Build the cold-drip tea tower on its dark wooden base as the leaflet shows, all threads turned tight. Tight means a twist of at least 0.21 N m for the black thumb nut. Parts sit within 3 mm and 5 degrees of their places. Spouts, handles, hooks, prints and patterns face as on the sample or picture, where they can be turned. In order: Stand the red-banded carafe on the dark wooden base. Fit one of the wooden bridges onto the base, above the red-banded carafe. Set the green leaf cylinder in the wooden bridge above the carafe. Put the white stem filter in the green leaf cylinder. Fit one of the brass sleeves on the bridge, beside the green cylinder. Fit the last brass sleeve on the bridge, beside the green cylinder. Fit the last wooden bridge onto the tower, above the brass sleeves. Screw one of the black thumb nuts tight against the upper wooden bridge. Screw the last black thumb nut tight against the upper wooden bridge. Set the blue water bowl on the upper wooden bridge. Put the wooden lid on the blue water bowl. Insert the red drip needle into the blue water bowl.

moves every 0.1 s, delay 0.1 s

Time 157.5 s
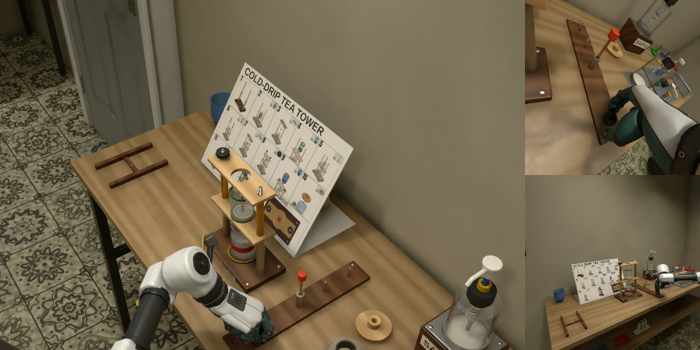C542 R495779439499600500598501483044t515517625i524576625m506577625r490540566l479539560e436728369

Rt500507500i500494500m500494500
R500499500t500513500i500488500m500488500
R500500500t500513500i500488500m500488500
R499500500t500502500i499498500m500498500
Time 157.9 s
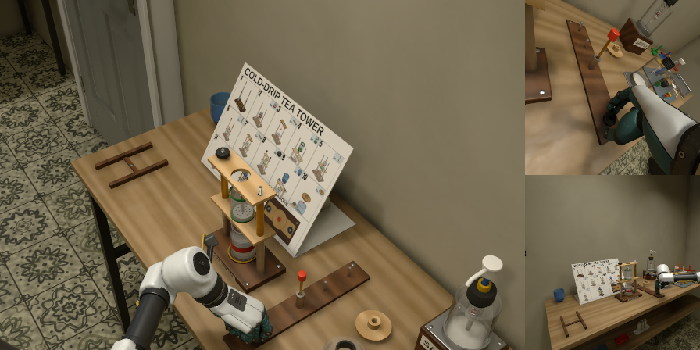C542 R495779439499600500598501483025t515527625i524566625m506567626r490540566l479539560e436728369

Rt501507498i499498499m500497498r500500499l500500499
Rt501514495i499495498m500494497r500500497l500500497
Rt502520493i499490497m500490496l501500497
Rt501518495r500500497
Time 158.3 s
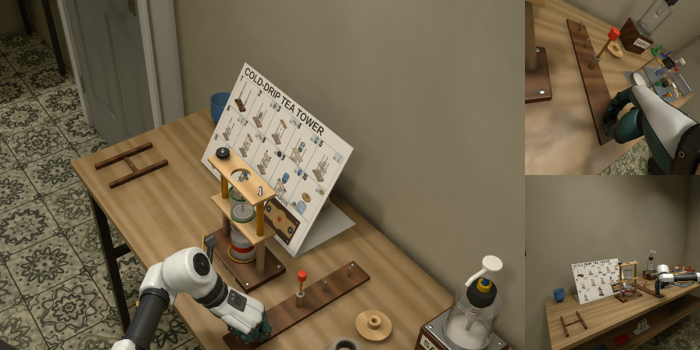C542 R495780439499600500598501483022t515530624i524566625m506567625r490540564l479539557e436728369

R499497500r500500497l501501497
R499487500
R500475501r500500497
R502461506500497500500r499500497l500500498
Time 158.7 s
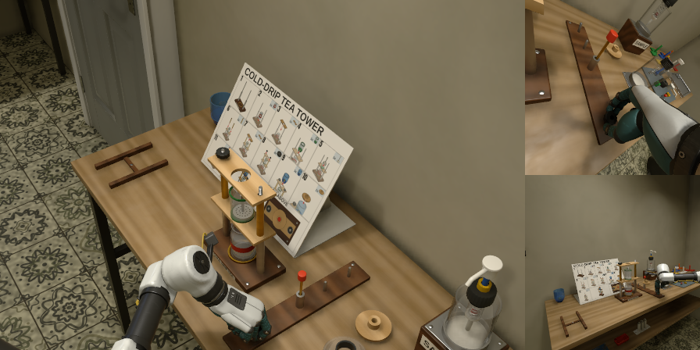C542 R495775439500600500598500483022t515530624i524566625m506567625r491540561l479540555e438726368

R504452511499494500500
R507447517499490500500r500501497l500500498
R508449522498487501500
R509449526498484501500
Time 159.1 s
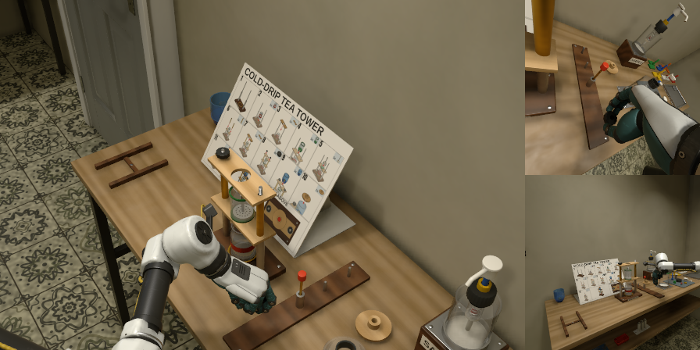C542 R498756445499600498600501495022t515530624i524566625m506567625r490541558l479540552e448715369

R509450526499482501500r499501499l500501499
R508451525499482500500
R507453523499482500500
R506456522500483500500r500501499l500501499
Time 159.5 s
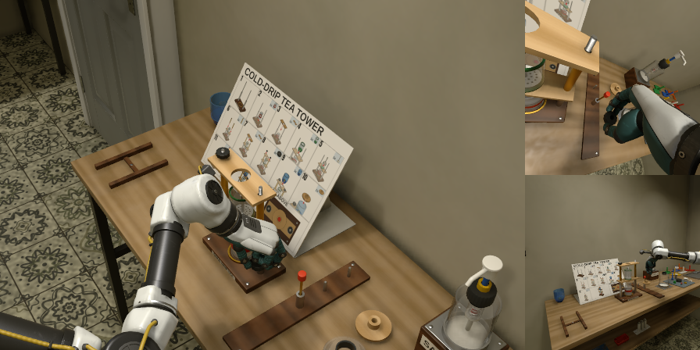C542 R501736455499600496598502521022t515530624i524566625m506567625r490542557l478541551e452708377

R506458520500484500500
R505460519501484500500
R503461519501484501500
R502463519501484500500
